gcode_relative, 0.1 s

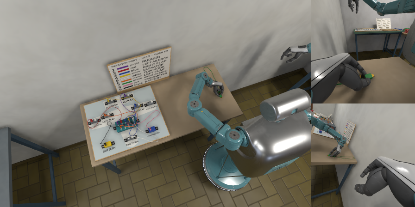R 474 -389 242, -4 31 -95, 75 64 18, 15, tips 15 26 124, 15 68 126, 7 44 74. L 471 45 12, -64 -11 -76, -17 99 0, 3, tips 17 -33 123, 16 -60 123, 7 -44 67. Base. Camera -46 725 1356, 41 -13 -90, -33 -94 -2

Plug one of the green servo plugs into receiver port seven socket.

T1 G91 G1 X0.0 Y0.0 Z0.0 A0.0 B0.0 C0.0 S15.0
T2 G91 G1 X-0.1 Y0.3 Z3.3 A0.0 B0.0 C0.0 S0.0
